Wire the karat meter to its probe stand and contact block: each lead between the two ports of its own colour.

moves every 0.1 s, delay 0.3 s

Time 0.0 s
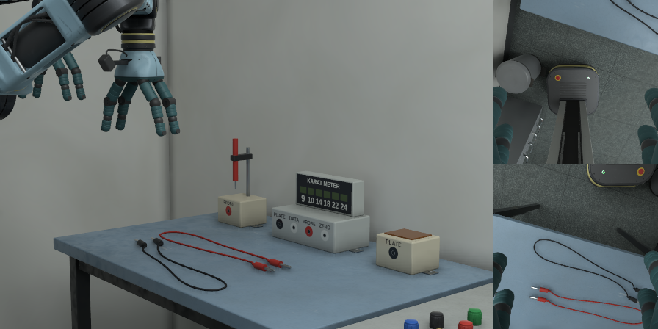C508 R452534613500600500418500557112t519434631i519566631m481566631r481434631e449481536 L401522663500600500582500443112t519566631i519434631m481434631r481566631e327479682

R498499500 L498500500
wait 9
B503498502
B512493509
R500500500 B524486518
L503501502 B535480526
B544475532
B551472537
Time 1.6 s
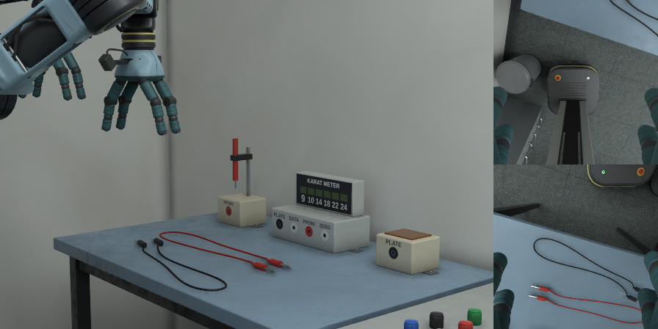C508 R453534614500600500417500557112t519434631i519566631m481566631r481434631e452481538 L401522664500600500583500444112t519566631i519434631m481434631r481566631e328479682

B554471540
B554471540
B550473537
L495498498 B543476532
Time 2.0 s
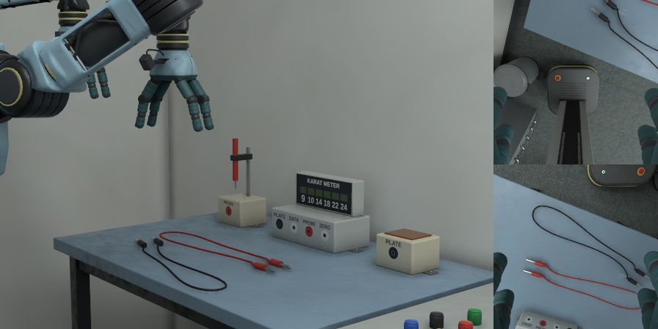C508 R469534633500600500413500549112t519434631i519566631m481566631r481434631e473481557 L412522679500600500587500451112t519566631i519434631m481434631r481566631e337480690

B534481525
B523487517
B511494508
hold
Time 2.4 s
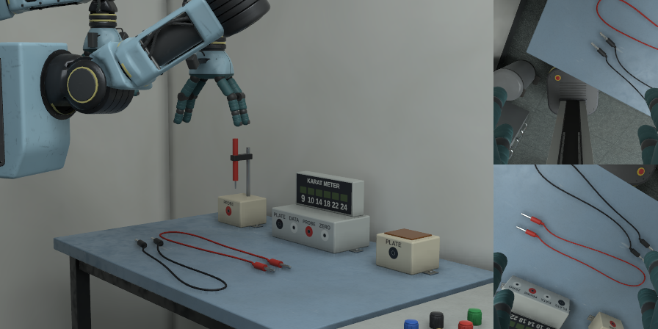C508 R484535659500600499408500539112t519434631i519566631m481566631r481434631e496481583 L423522698500600500592500461112t519566631i519434631m481434631r481566631e346479700

hold
hold
hold
hold
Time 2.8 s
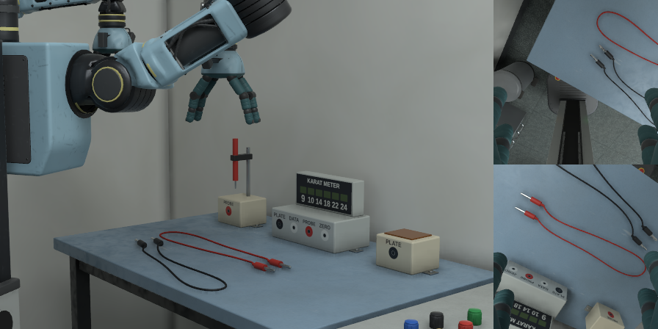C508 R487534666500600500407500536112t519434631i519566631m481566631r481434631e502481590 L425522703500600500593500464112t519566631i519434631m481434631r481566631e349479703

hold
hold
hold
hold
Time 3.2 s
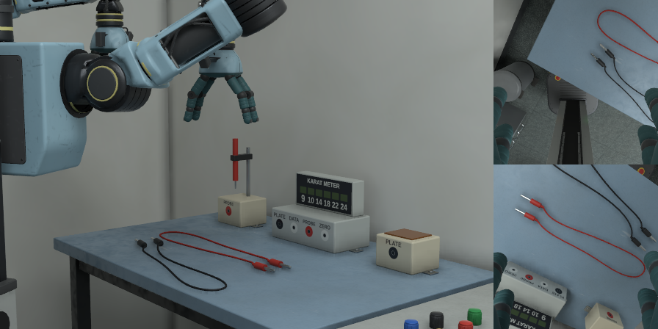C508 R487535666500600500407500536112t519434631i519566631m481566631r481434631e502481591 L425522703500600500593500464112t519566631i519434631m481434631r481566631e349479703

hold
hold
Rt500503500i500497500m500497500r500503500 L493500502
Rt500512500i500488500m500488500r500512500 L486500503
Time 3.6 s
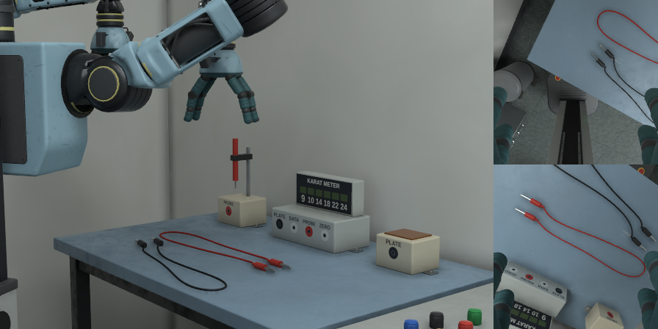C508 R487534665500600500407500536112t519434631i519566631m481566631r481434631e502481590 L425522703500600500593500464112t519566631i519434631m481434631r481566631e349479703

L474499506
Rt500511500i500489500m500489500r500511500 L465499509
Rt500511499i500490499m500490499r500510499 L460499511
Rt500511497i500489499m500489499r500511499 L461500511
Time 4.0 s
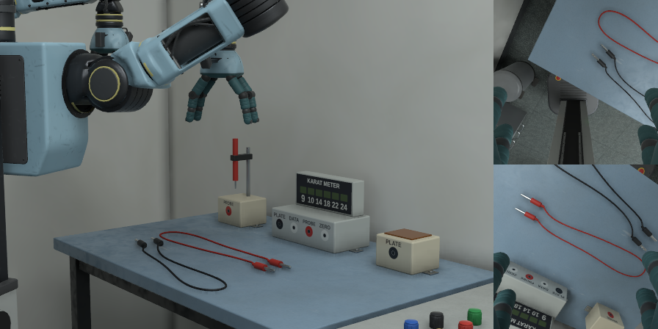C508 R487535666500600500407500536107t519439632i519562632m481562632r481438632e502481591 L424522703500600500593500464112t519566631i519434631m481434631r481566631e347480704

Rt500511490i500489493m500489493r500511493 L468500509
Rt500517483i500487487m500487487r500513487 L477500506
Rt500515484i500484483m500484483r500516483 L487500503
Rt500511488i500487485m500487485r500513485
